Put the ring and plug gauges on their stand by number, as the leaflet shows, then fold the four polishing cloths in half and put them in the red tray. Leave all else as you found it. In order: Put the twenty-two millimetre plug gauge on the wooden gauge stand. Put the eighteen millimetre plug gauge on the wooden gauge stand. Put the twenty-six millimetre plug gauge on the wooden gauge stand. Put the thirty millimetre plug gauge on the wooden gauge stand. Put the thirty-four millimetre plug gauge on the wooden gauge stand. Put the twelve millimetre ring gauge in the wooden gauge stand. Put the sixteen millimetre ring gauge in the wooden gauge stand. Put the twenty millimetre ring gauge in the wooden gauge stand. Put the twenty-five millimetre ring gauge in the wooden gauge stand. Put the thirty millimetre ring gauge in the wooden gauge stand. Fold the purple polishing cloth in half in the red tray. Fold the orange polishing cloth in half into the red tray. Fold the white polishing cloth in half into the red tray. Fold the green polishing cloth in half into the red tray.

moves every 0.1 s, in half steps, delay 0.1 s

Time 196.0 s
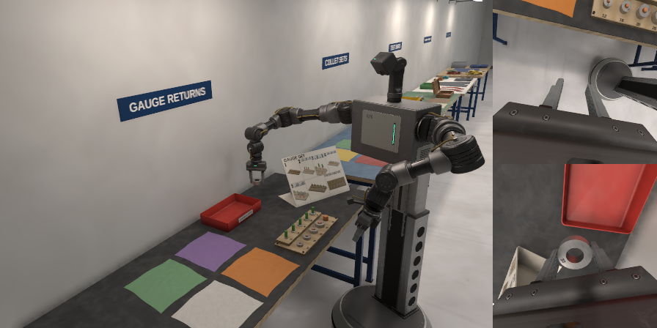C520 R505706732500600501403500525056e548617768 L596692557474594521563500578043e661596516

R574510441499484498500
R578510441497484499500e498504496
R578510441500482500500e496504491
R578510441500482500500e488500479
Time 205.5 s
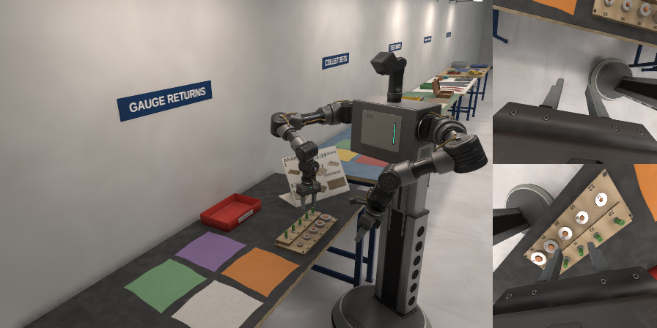C520 R562703642500600500409500459047e535608690 L599692555473594521561500580043e664595516

B500500562
R504498494 B500500568
B500500567
B500500562
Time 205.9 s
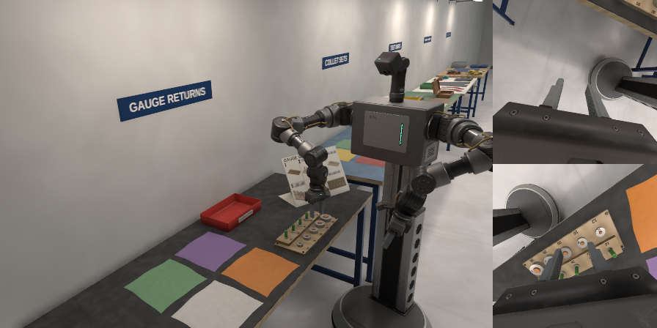C520 R571703619500600500419500441047e534608659 L625692541469594515543500590043e698595518

B500500551
B500500537
R499500503 B500500519
R497500504 L496500502 B504500505
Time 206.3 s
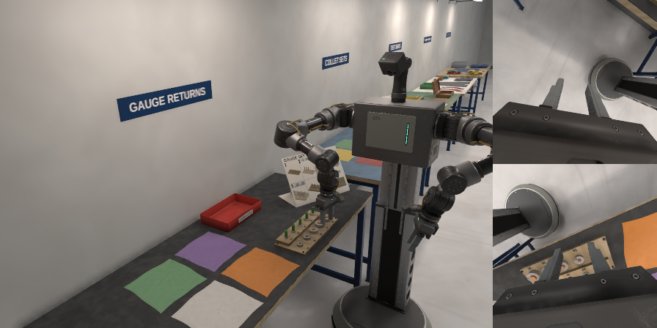C520 R577703608500600500426500433047e536608645 L640692537468594511533500594043e714595521

L495500503 B512500499
B522500499
B533500500
B543500500
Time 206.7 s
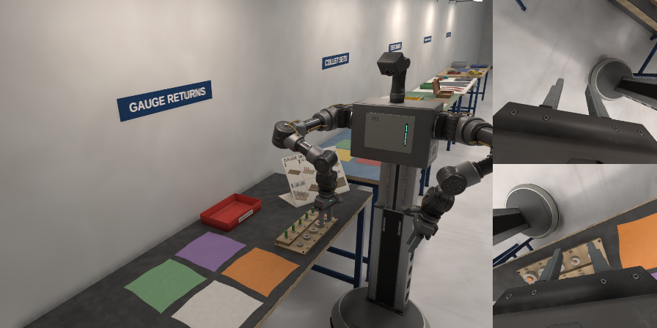C520 R573702604500600499426499433047e533608640 L635692533468594511533500595043e712596518

B552500500
B558500500
R497502499 B562500500
B565500500
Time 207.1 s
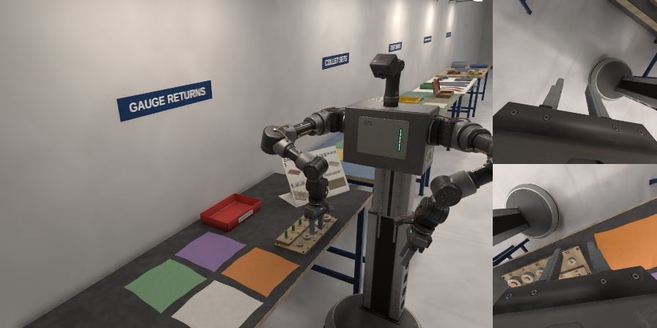C520 R559703586500600500426500433047e520608624 L621692515468594511533500595043e698596502

B567500500
B565500500
B563500500
B558500500
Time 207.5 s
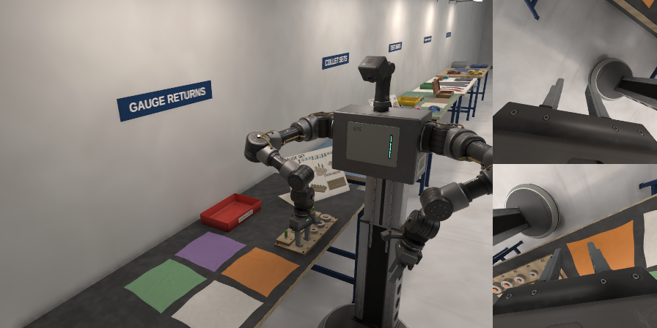C520 R541703564500600500426500433047e502608603 L603692493468594511533500594043e681596480

B551500500
B542500500
B533500500
B523500500
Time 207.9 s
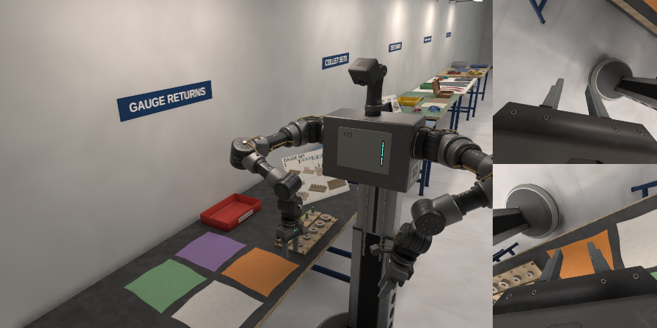C520 R528703548500600500426500433047e488608586 L590693477468594512533499594043e667596463

B512500500
B504500498
B502500491
B503500482
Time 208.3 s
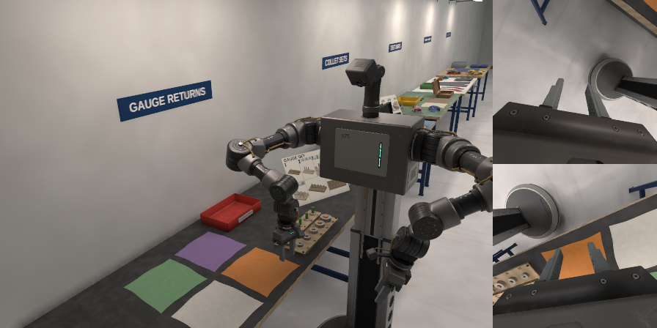C520 R525703545500600500426500433047e484608581 L587693474468594512533500594043e663596458

B505500472
L493502499 B507500463
R494502501 B509500455
B510500448
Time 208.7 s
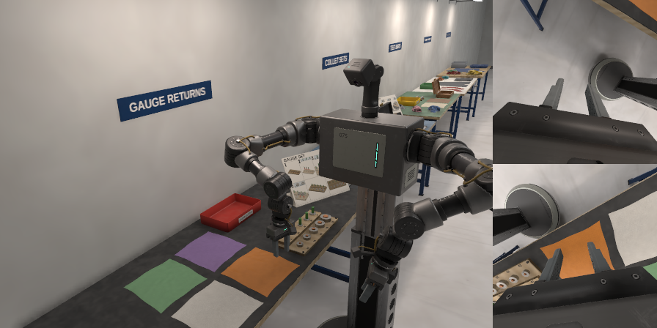C520 R518703552500600500420500440047e481608590 L574692476469594514541500591043e650596454

L499498503 B511499441
B512499435
B514499429
B515499425
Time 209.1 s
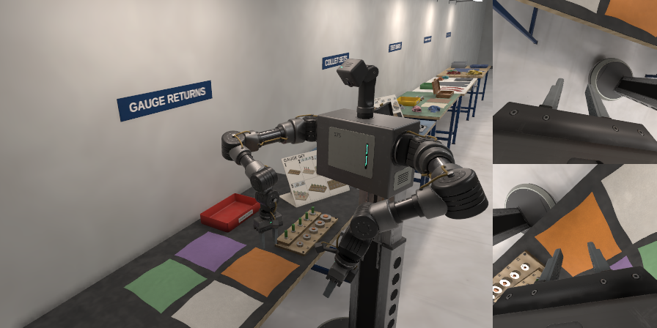C520 R507702569500600500411500455047e477608611 L548692483472594519557500582043e620596448

R498502501 B516499422
L498500501 B517499418
B517499415
L500498504 B517499415
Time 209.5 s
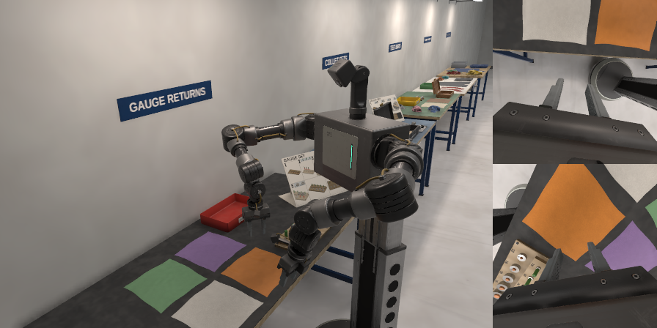C520 R496703592500600500403500477047e477608639 L515692499477594526574500567043e580596449

B517499416
B517498416
B516499418
B515499423
